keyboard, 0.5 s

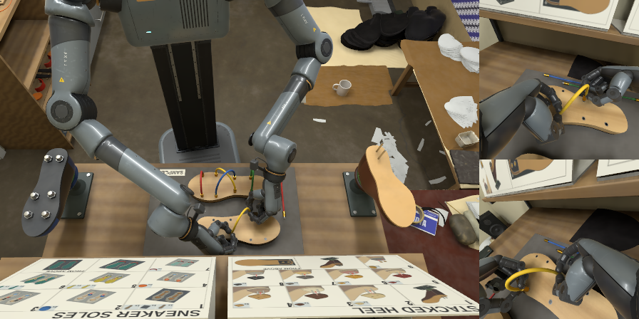R 3 946 278, 63 60 50, 36 34 -87, 0, tips 17 35 107, 24 51 109, 6 45 63, -14 43 56. L 55 944 342, -62 77 -13, -48 -24 84, 0, tips 16 -38 107, 24 -51 109, 6 -45 63, -14 -43 57. Base. Camera 998, 2 87 49, 100 -3 0

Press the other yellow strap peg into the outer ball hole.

R> a2 f3 w3
